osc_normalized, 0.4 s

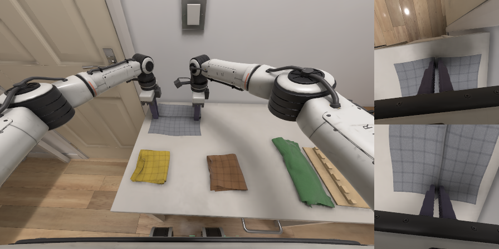R 602 -46 814, 0 -1 -100, 100 -4 0, 10. L 614 162 814, 1 0 -100, 100 -4 1, 9. Base. Head 0 48. Camera 147 0 1261, 67 0 -74, 0 -100 0

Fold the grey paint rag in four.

[-0.001, -0.005, 0.000, 0.000, 0.005, 0.001, 0.99, 0.002, 0.003, -0.003, 0.000, 0.000, 0.000, 0.97, 0.000, 0.000, 0.000, 0.000, 0.000]
